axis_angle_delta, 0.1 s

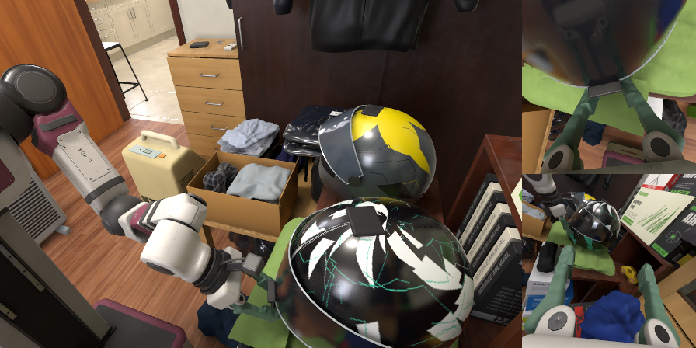R 608 -256 214, 38 92 -3, 88 -36 31, 100. L 586 115 85, 63 24 -74, 35 -94 0, 35. Camera 697 -127 577, -32 72 -62, 93 35 -8

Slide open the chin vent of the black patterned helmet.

right position: 0.1 0.0 -0.1; rotation: -0.34 0.94 -0.05 0.1
left position: 0.1 0.0 -1.1; rotation: -0.48 0.85 -0.24 0.3; gripper: 2.4
